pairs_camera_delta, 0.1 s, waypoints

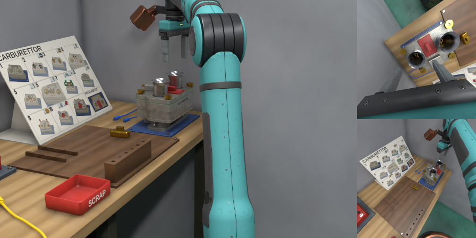R -10 -208 1755, 0 95 30, -66 22 -72, 80. Camera 539, 0 -95 -30

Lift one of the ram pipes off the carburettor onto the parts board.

position x=+0 y=+1 z=+2 rotation rx=-0.3 ry=+0.0 rz=+0.0
